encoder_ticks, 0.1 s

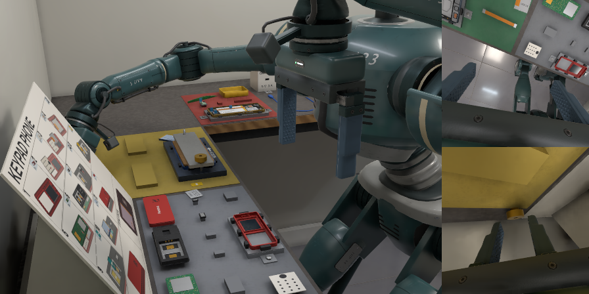R joints 77 55 -82 84 -88 44 -1, 626 -263 37, 55 42 -72, -47 87 14, 37. L joints 138 59 -107 110 121 -104 52, 366 267 248, 0 0 -100, 0 -100 0, 110. Torso joints 273. Base. Camera 699 734 475, -38 -85 -37, -91 42 -3
2926,2679,1119,3004,1043,2546,2035,37,3613,2714,827,3303,3425,865,2638,110,273,0,0,2048

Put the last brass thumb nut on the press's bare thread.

2916,2661,1115,2988,1030,2527,2061,37,3613,2714,827,3303,3425,865,2638,110,273,0,0,2048
